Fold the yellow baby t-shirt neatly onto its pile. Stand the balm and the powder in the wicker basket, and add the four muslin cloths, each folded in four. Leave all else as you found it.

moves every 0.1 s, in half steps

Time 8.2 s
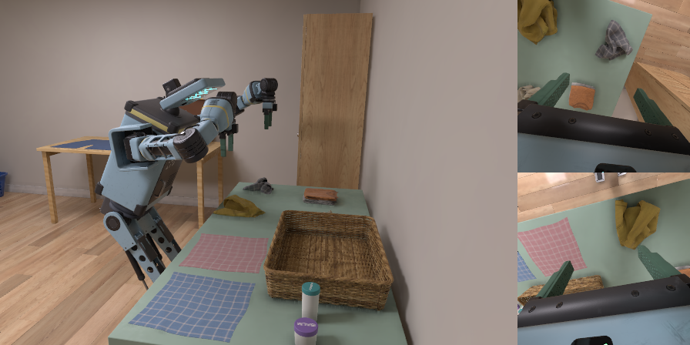C514 R466574633500600501516499599110e440555569 L511561741500600500516500599110e463540790

hold
R510526509500496500489e498496498 L495526470500514500492e499492496
R517552515500492500477e495492497 L488552443500528500483e500484490
R519562517500492500500e495490497 L487560433500532500500e507494485
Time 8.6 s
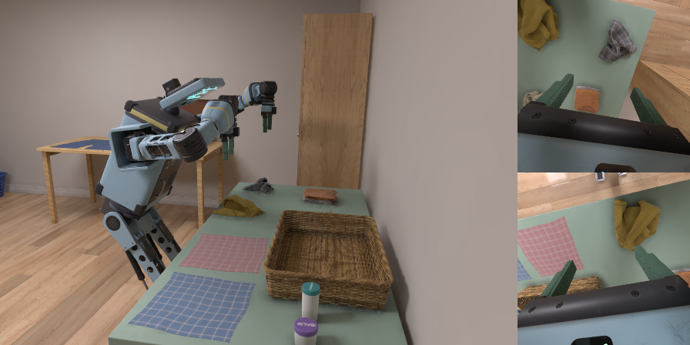C514 R468579635500600501513499599093e439554569 L510566735500600500526500597093e463538789

R519562515500492500483e496486499 L487558437500532500492
R517562517500492500500e498484502 L488556441500532500500
R517562515500492500489e503496504 L489556445498532500492
R515562516500492500500 L489552449498532500500
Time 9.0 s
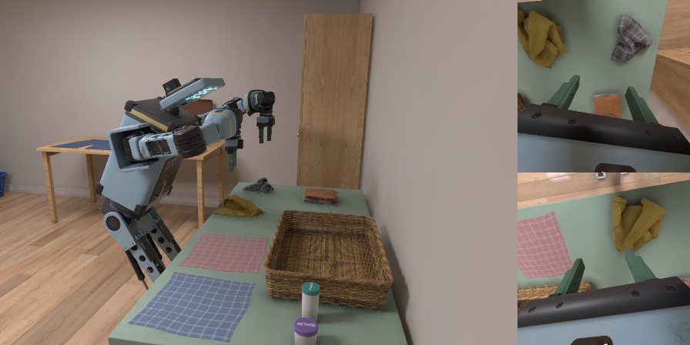C514 R472593639500600500508500600065e439552569 L507579722500600500548500588077e467541785

R515564514500492500488 L490550453500532500491
R513564514500492500500 L493548457500532500500
R511564514500492500489 L493550461500532500492
R511564514500492500500 L492548467500532500500e511514484
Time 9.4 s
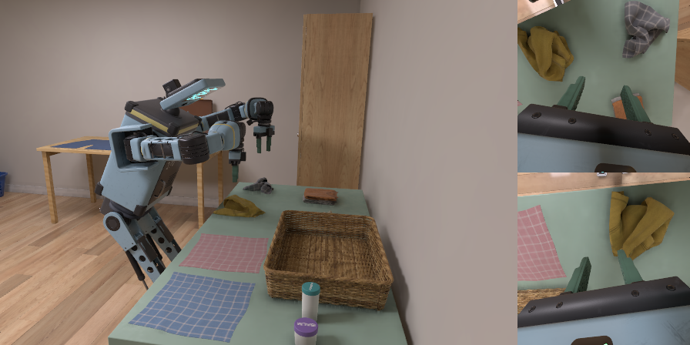C514 R475607642500600500502500600042e443559571 L506589713500600500567500574060e471546780

R508566513500492500500 L493544471498532500494
R506566511 L494542477498522500500
R506566511 L495544481500512500494
R506566511 L497540480500508498500
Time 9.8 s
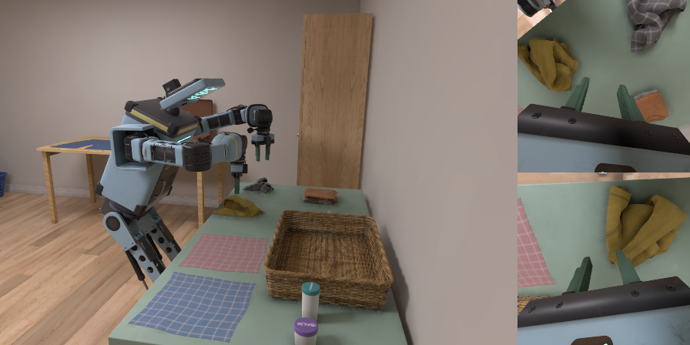C514 R476621644499600500498500600042e445566574 L504599707500600500579500561048e474550777

R504568510 L497538482500508500494
R502568510e503530508 L498536488500508500500
R502564510e504526510 L498534490500508500500
R503538506 L499520494
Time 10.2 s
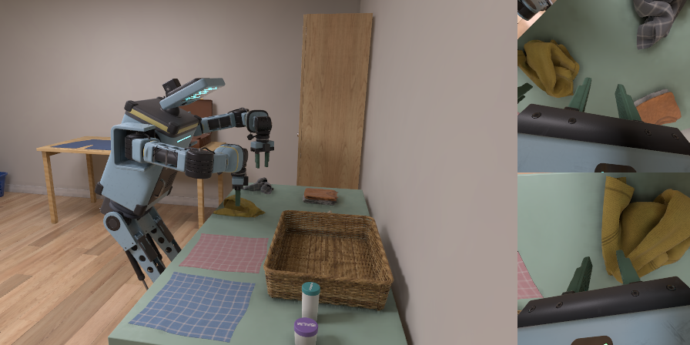C514 R477635646500600500498500600042e446573576 L504607704500600500583500556042e475553775

hold
R500500500
hold
hold
